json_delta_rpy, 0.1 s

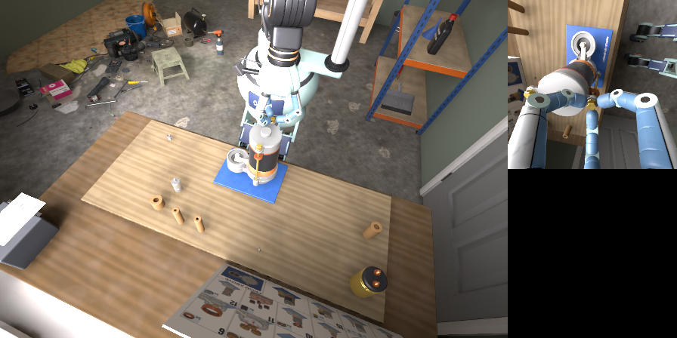R 342 104 1007, 13 1 -99, -91 39 -11, 17, tips 0 -17 133, 14 8 133, -14 8 132. Base. Camera 782 206 1438, -54 -17 -82, -36 93 4

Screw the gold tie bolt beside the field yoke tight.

{"arm": {"grip": 0.11, "thumb": {"thumb_x": 0.0, "thumb_y": 2.3, "thumb_z": 0.0}, "index": {"index_x": -2.2, "index_y": -0.7, "index_z": 0.1}, "middle": {"middle_x": 2.6, "middle_y": -1.6, "middle_z": -0.1}}}
